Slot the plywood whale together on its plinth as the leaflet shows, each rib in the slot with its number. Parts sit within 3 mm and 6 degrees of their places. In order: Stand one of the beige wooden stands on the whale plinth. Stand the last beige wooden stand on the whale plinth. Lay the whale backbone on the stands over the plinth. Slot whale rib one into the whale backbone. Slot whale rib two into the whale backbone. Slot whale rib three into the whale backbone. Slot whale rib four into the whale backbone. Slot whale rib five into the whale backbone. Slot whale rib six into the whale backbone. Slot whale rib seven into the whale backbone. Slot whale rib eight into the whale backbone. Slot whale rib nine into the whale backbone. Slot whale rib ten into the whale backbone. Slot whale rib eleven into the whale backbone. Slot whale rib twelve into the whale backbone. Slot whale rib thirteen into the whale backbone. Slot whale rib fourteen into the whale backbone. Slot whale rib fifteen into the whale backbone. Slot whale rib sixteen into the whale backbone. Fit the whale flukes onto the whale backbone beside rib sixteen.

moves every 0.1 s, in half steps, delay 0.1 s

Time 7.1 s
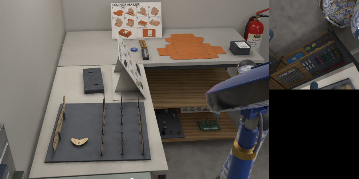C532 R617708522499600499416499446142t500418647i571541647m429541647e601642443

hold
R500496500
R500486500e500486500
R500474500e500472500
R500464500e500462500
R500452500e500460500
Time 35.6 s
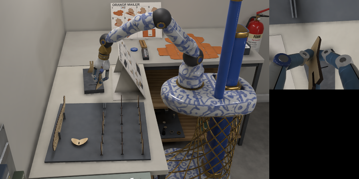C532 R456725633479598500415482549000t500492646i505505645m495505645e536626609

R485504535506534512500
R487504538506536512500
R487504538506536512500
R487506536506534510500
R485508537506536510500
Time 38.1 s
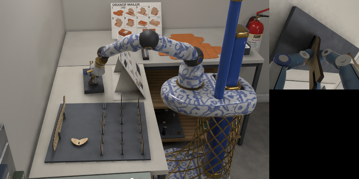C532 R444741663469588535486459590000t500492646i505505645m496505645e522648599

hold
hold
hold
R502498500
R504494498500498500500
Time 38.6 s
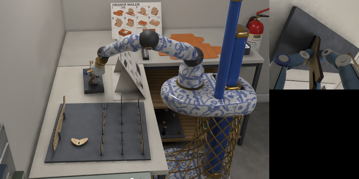C532 R444741663469588535486459590000t500492646i505505645m496505645e522648599

R504496494
R502498492
R502502494
R502504496
R500502496
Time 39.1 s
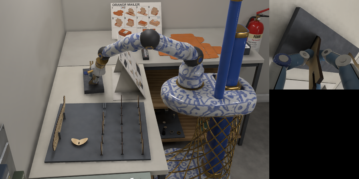C532 R445741662468588535485459590000t500492646i505505645m496505645e523647598

R500502496498500500500
R500500504484500497500
R500498514470500493500
R497498520464500493500
R497500520462500493500
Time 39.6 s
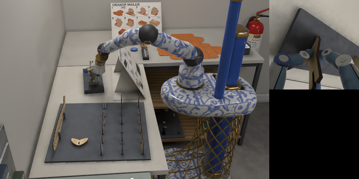C532 R444741663471593522484473595000t500492646i505505645m496505645e522644605

R499502520464500491500
R501506520468500491500
R502506512478500493500
R502506508490500492500
R500506502498500488500
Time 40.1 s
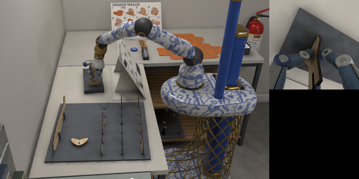C532 R444741666477597497484499599000t500492646i505505645m496505645e516642623

R496508502500500486500
R492508500502500486500
R492506500502500488500
R496504500502500492500
hold
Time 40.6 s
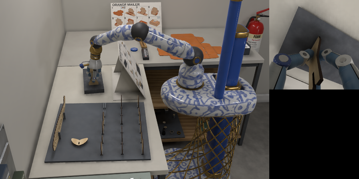C532 R443743666488599498484500599000t500492646i505505645m496505645e512648624

hold
R502506500502500500500
R502510500
R502510500502500498500
R502508502t500524484i473483475m527482475e496510492
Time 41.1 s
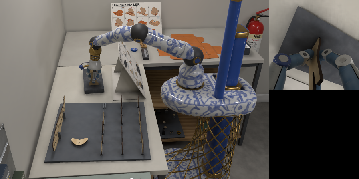C532 R443744666489599499484499599000t500492646i505505645m496505645e512649624

R502506502t500509495i489493493m510493493
Rt500499500i500501500m499500500
Rt500499500i501500500m499500500
Rt500499500i501500500m499500500
Rt500499499i501500499m499500499
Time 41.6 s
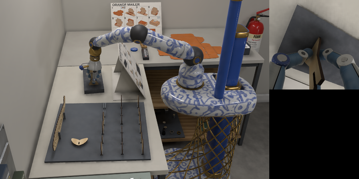C532 R443745666490599499484499599004t500489646i507506646m494507646e511651623

Rt500495500i504502500m495502500
Rt500490499i508504500m491504500
Rt500491500i508503501m491503501
Rt500496500i506502501m493502501
Ri504501501
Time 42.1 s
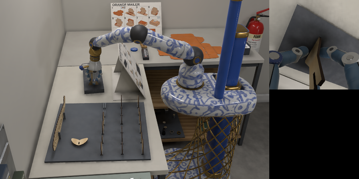C532 R443745666490599500484499599022t500479646i515509646m485510646e511651623

hold
R498500502
hold
R500500502
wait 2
R500486500
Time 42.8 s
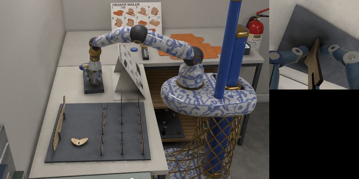C532 R443745666490599500484499599024t500480646i517510647m483510646e511651623

R500470500
R500456500
R500450500
R500446500
R500446496500500500500t500497501i503502500m497502501
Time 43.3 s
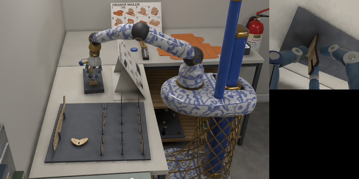C532 R443737666490599500484499599025t500480646i517510647m483510646e513647623

R493446474500496502500t500495501i504502500m495502501
R486450447500492502500m496502500
R479466425500480506500t500498500i502501500
R477484415502470510500e519488463
R479496415502466512500e519490463
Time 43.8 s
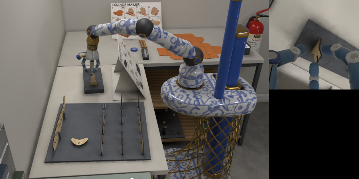C532 R440724656487599499476498597033t500475647i521512647m479512647e518641619

R481500417500464514500e519488473
R481502421500464514500
R481504421500464512500
R481504421502464512500
R481504419502464514500
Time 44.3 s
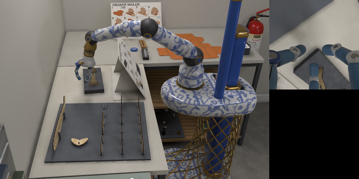C532 R434724634477597494446493584034t500475647i521512647m478512646e522639612

R483504419500464514500
R481504421500464514500
R481502421500464514500
R481502419500464512500e500510486
R481502421500464512500
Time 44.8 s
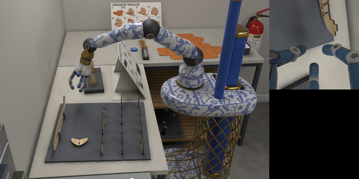C532 R428725612468594485422483561034t500475647i521512647m478512646e524638608

R481502421500464514500
R481500423500466514500
R481498421500466514500
R481498419502464514500
R479498423502464514500
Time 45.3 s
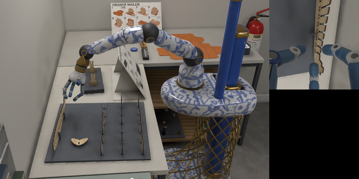C532 R422725589464590474409473532034t500475647i521512647m478512646e522643605

R479498423500464512500
R479498421500464512500
R479496419500470512500
R477498419498476510500
R480508429498484506500
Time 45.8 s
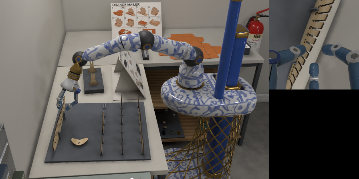C532 R416724568464586464408462501034t500475647i521512647m478512646e517652603

R484514449
R491510474
hold
hold
R500498500
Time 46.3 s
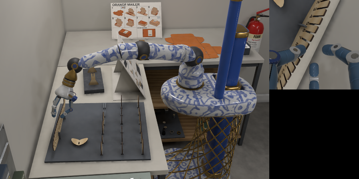C532 R413726556465585461409460495034t500475647i521512647m478512646e513663602

R500502500
R498520504
R494538506t500503500i497498500m502499500
R496548504t500505500i495497500m504498500
R500546500t500505500
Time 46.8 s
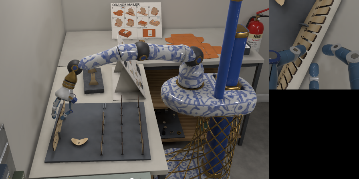C532 R412731557465585461409460495033t500476647i521512647m479512646e512665602

R504534500t500505500i495497500m504498500
R504524502t500505500i495497500m504498500
Rt500505500i495497500m504498500
Rt500505500i495497500m504497500
Rt500505500i495497500m504497500
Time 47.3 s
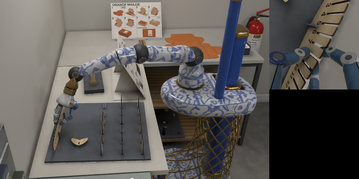C532 R412739557464585461409459495017t500484647i514508647m484509647e512668602

R500500500t500501500i495497500m504497500
Ri494496499m505498500
Ri494496499m505498500
Ri495496499m505497500
Rm505497500
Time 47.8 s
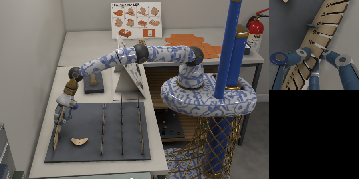C532 R412739557464585461409459495008t500486647i508505648m490506647e512668602

Rt500502499m503498499
Rt500514493i482489488m516491489
R500498500t500526484i469481472m529484474
R500488500t500533476i462477457m536480461
R500472500e504492492
R502446502i464478459
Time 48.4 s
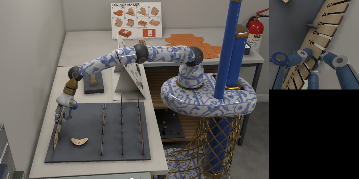C532 R413738557465585461408460495000t500488646i504503646m494502645e512668602

R504424506i464479460
R510420512t500531478m535481463
R515420517
R517422519
R515424519
